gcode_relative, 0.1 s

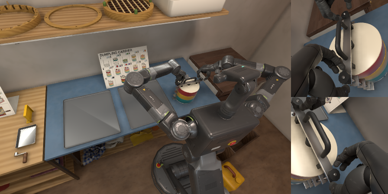R 434 -212 203, 0 -1 -100, 83 56 -1, 31, tips 15 24 125, 24 69 126, 6 70 125, -10 40 61, -22 40 55. L 434 -10 202, 0 1 -100, -41 91 1, 31, tips 15 -24 124, 24 -70 125, 6 -71 125, -10 -40 64, -22 -40 57. Base. Camera -223 500 985, 58 -22 -78, -30 -95 5

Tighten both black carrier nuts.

T1 G91 G1 X0.3 Y0.3 Z0.2 A0.0 B-0.1 C8.8 S31.1
T1 M100 (ring) 0.3 -0.3 1.0
T1 M100 (little) 0.2 0.7 2.2
T2 G91 G1 X0.0 Y0.0 Z0.0 A-0.2 B0.0 C8.6 S31.3
T2 M100 (ring) 0.0 -0.6 1.1
